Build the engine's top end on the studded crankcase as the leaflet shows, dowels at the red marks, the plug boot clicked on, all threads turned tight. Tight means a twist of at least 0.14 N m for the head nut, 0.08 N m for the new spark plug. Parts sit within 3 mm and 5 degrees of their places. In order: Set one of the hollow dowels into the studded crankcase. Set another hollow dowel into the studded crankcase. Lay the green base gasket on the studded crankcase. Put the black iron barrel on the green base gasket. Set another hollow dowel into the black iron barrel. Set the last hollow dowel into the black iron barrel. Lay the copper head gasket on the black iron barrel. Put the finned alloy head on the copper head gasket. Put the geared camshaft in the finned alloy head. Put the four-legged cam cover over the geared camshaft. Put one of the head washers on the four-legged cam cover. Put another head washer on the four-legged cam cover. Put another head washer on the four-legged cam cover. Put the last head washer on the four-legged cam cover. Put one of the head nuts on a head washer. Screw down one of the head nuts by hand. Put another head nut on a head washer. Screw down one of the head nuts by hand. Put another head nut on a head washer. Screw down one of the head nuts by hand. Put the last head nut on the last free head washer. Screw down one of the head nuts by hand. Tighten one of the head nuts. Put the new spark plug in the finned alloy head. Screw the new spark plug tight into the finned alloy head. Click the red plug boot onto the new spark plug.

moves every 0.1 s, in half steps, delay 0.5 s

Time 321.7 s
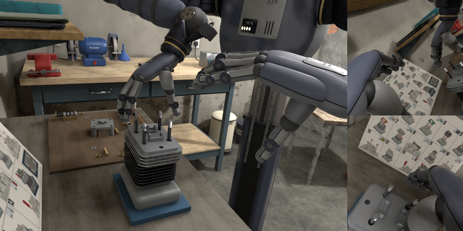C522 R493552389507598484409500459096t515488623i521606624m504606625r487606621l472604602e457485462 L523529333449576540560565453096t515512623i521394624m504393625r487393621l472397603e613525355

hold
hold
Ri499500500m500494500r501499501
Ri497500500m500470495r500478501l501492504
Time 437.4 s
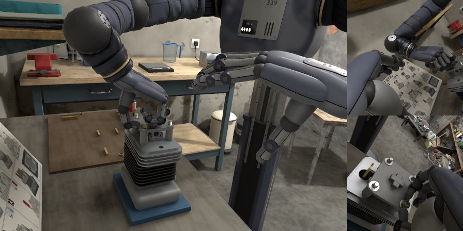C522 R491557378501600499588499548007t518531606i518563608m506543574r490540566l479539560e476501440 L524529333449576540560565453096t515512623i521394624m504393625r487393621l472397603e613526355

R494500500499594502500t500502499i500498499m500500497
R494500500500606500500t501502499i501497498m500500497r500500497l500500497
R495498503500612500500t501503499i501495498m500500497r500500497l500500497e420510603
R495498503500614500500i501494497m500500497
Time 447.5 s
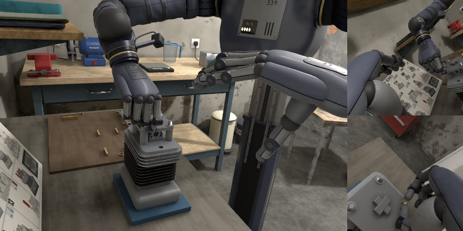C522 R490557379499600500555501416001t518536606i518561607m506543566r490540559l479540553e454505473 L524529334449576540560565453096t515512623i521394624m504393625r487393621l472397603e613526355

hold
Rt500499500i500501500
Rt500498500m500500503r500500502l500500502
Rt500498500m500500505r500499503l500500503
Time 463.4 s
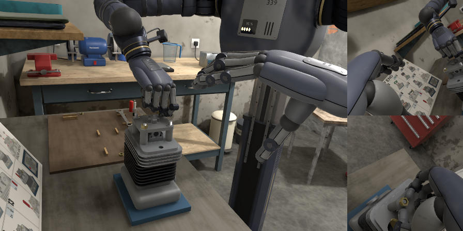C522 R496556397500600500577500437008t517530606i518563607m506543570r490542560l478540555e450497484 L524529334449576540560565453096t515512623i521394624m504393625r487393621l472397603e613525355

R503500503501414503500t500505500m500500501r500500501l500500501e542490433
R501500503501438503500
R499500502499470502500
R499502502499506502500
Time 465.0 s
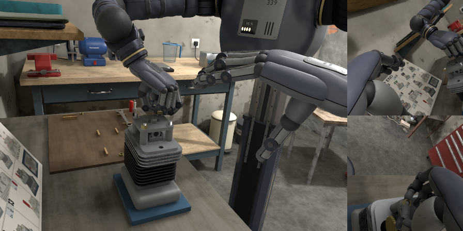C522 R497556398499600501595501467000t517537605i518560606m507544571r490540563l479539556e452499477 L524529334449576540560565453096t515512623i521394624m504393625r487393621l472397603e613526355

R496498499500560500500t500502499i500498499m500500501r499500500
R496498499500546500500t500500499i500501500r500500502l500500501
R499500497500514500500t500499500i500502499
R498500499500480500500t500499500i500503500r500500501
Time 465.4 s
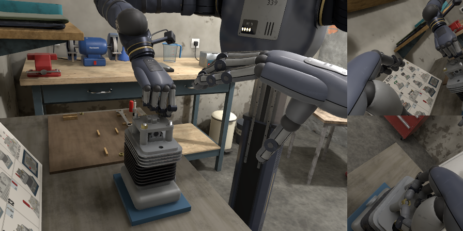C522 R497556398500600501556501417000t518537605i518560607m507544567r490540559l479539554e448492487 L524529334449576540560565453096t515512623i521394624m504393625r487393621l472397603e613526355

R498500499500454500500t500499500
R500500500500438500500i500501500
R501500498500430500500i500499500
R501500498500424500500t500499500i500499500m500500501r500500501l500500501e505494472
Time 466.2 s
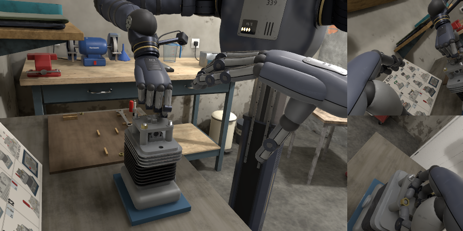C522 R496556398500600501544501410004t518534605i518563607m507544567r490540560l479539554e448495489 L523529334449576540560565453096t515512623i521394624m504393625r487393621l472397603e613526355

R503500499498390499500
R504500499500392500500e545502411
R504500501502400501500i500498499
R501500503502416501500t500500501i499500500m500500506r500500506l501500505e540486433
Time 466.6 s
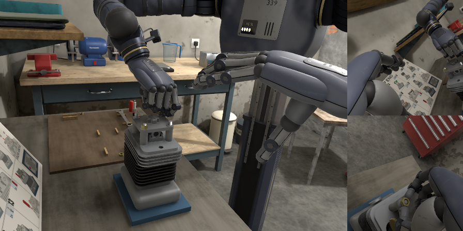C522 R496556398500600501582501442005t518533605i518563607m507544568r490540560l478539554e450497481 L524529333449576540560565453096t515512623i521394624m504393625r487393621l472397603e613526355

R501500504499438502500t500503500i500498500m500500505r500500505l501500504
R499498502499470502500t501506498i501495498m500500501r500501501l500501501
R498500499500506500500t500508497i501493497m500500497r500500497l501500497
R498502499502540501500t500506498i501496498r500500497l501500497
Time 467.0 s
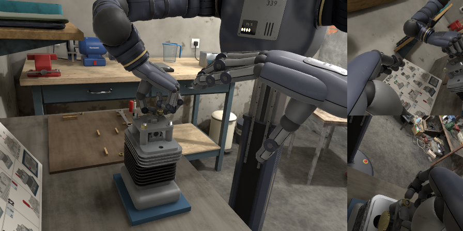C522 R497556397500600499596500528005t518533605i518563607m507544568r490540561l478539555e458500463 L524529333449576540560565453096t515512623i521394624m504393625r487393621l472397603e613526355

R498502499499570502500i501495498m500500497r500500497l501501498
R496502499499590502500t500506498i501494498m500500497r500500497l500500498e458506573
R496502501500602500500t500506497m500500497l500500498
R494502500500608500500i501493497m500500497r500501497l500500498e457492589
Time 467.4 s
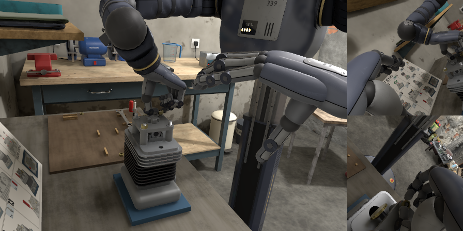C522 R498556398500600500574500568002t518535605i518560607m507544572r490540565l479539558e464498453 L524529333449576540560565453096t515512623i521394624m504393625r487393621l472397603e613526355

R494502500500610500500m500500497r500501497l500501498
R494502498498604499500
R496502499498590499500m500501498r499501498l500501499e480462559
R494502500500578500500
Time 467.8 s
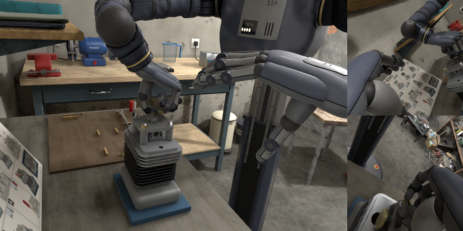C522 R497556398499600500596501527001t518536606i518561607m507544568r490540561l479540555e458499463 L524529334449576540560565453096t515512623i521394624m504393625r487393621l472397603e613526355

R494502498500572500500
R496502499498570499500
R496502501497568501500r500501499l500501499e498528520 Le499500502
R496502499500560500500t500503499i501497499r500501500e502556515
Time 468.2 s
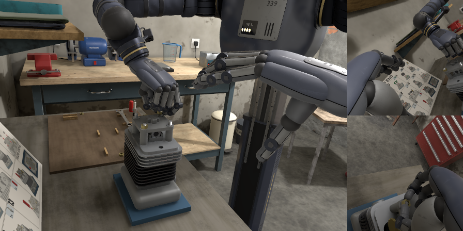C522 R497556398500600501587501450001t519536605i518561607m507544564r490541557l479540552e450497481 L524529334449576540560565453096t515512623i521394624m504393625r487393621l472397603e613526355

R494502498500550500500t501500500i500501500r500499500l500500501
R494502498499532502500t500499500i500502500r500499500l500499501
Rt499497500i499503500
R499502497i499503500
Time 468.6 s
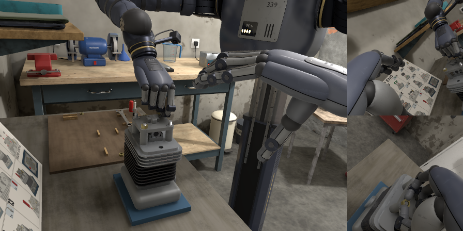C522 R497556398500600501553501415001t519536605i518560607m507545563r490542556l478541552e448489487 L524529334449576540560565453096t515512623i521394624m504393625r487393621l472397603e613526355

hold
Ri499503501
Ri499503501
Ri499503501
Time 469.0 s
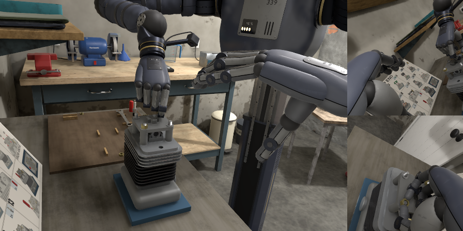C522 R497556398500600500513500401003t519535606i519561607m507545563r490541557l478541552e449497489 L524529334449576540560565453096t515512623i521394624m504393625r487393621l472397603e613526355

Ri499503501
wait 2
R498504499503484499500t501501500i500502502
R499504502503466499500
R499504502503448499500e497468497
R500500500502436501500t500499500i500499500m500500501r500500501l501500501
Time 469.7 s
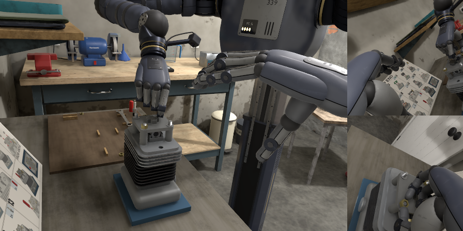C522 R497556398500600499512499401006t518533606i518563606m507545563r490541556l478541552e449497489 L524529334449576540560565453096t515512623i521394624m504393625r487393621l472397603e613526355

R501496498500430500500t499498500i500498499m500499505r500499502l500500503
R503498499501428498500m500500506r500499506
R501500498501424498500t499498501i500499500m500500506r500499504l500499503e508514467
R501500498498416499500m500500506r500500503
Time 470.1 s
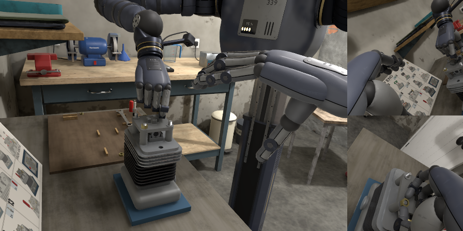C522 R497557398500600500529500404006t519533606i518565608m507545563r490541556l478541552e448496489 L524529334449576540560565453096t515512623i521394624m504393625r487393621l472397603e613526355

R503500499498404499500r500500502l501500502
R504500501500394500500r500500502l501500502e530516417
R503500499500390500500r500500502
R503500499500392500500r500500502
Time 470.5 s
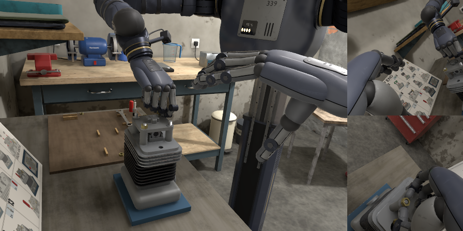C522 R496557398500600501573501431007t518532606i518564608m507544568r490540560l478541554e449494486 L524529334449576540560565453096t515512623i521394624m504393625r487393621l472397603e613526355

R504500501502398501500l500499501e547494416
R503500503502414501500t500503500m499500501r500500502l500499502
R501500503499438502500t500503499i501497499m499500500r500500501
R499500502499470502500t499502500i500497500m500500501r500500501
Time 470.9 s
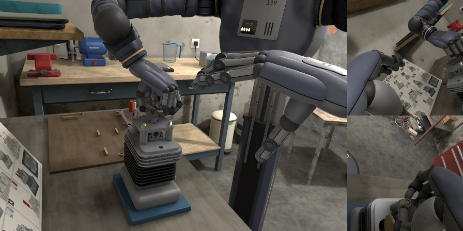C522 R497556398500600500599500488008t518531606i518564608m507544573r490540563l478540557e453498472 L523529334449576540560565453096t515512623i521394624m504393625r487393621l472397603e613526355

R498500499499506502500t498501499i500498499
R499502497501540503500t499504498i500496498m500500498r500500498l501500499e483496522
R497502497501570503500t500507497i501493497m500500497r500500497l501500497
R494500498500590500500t500505498i501495498m500500497
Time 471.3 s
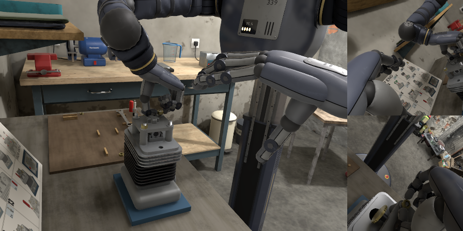C522 R498556398501600501578499563007t519532607i518563608m506544574r490540565l478539559e462498455 L524529333449576540560565453096t515512623i521394624m504393625r487393621l472397603e613526355

R496500501498602499500i501495498m500500497r500500497l501500497e454500586
R494500500500610500500t500504498i501494497m500500497r500500497
R494500500500612500500t501505498i501493497m500500497l501501498
R494500500498604499500m500500497r500500497l500500498e471474579
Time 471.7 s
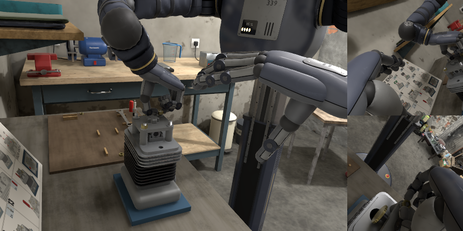C522 R498556398500600501585500552002t518534605i518560607m506544573r490540565l479539559e462497455 L524529333449576540560565453096t515512623i521394624m504393625r487393621l472397603e612526355

R494500500497588501500m500500497l500500498
R494502500499578502500m500500497r500501497l500500498e489460536
R496500501498572499500t500504498m500500497l500501498
R496500501498568499500m500501498
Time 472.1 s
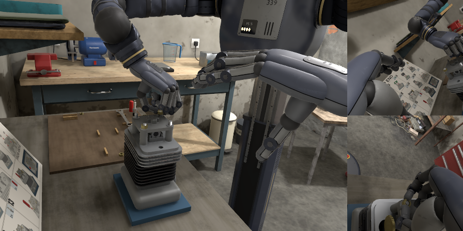C522 R497557398500600501597500478001t518536605i518560607m506544569r490540561l479539555e453497472 L524529334449576540560565453096t515512623i521394624m504393625r487393621l472397603e613526355

R497502501500564500500m500501498r500501499l500501499e497516518 Le500500500
R496500501500560500500t500503499i501496498m500501500e499546516
R494500498497550501500t500501500i500499500m500499501r500500501l500500501
R496500499497528501500t500499500i500502500r500499501l500499501
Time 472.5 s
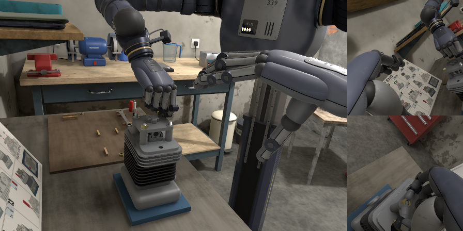C522 R497557398499600501569501428000t519536605i518560607m506544565r490540559l479540553e449491484 L524529334449576540560565453096t515512623i521394624m504393625r487393621l472397603e613526355

R498500499500494500500t500497501i499503500
R498502499502464501500e498480499
R498502499500446500500t500499500
R500500500498436499500t500500499
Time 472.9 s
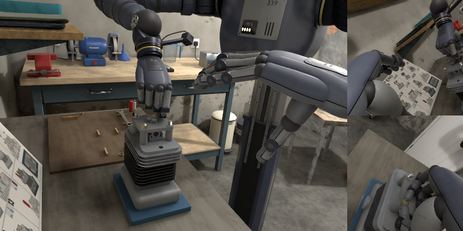C522 R497557398501600501523501403001t519536605i518559607m506545563r490541557l478541552e448492488 L524529333449576540560565453096t515512623i521394624m504393625r487393621l472397603e613526355

R502500501500432500500e504496480
R503498499500428500500e507504471
R503498499501424498500
R502500501501412498500
